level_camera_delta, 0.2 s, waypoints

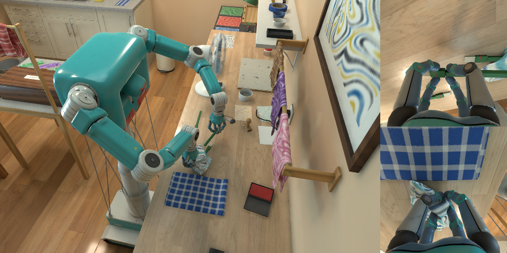R -6 1047 836, 0 100 0, -54 0 84, 1, tips 0 -9 125, 10 0 126, 0 5 127, -8 0 127. L 140 1042 1069, 0 100 -1, 22 -1 -97, 21, tips 0 16 121, 18 0 122, 0 -19 122, -15 0 121. Base. Camera 2011, 0 69 73, 100 1 0

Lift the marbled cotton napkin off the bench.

R500500500500500500499t500518490i478500486m500477486r525500485 L495499538500489500485t500495498i488500495m500511495r506500497 B500500500
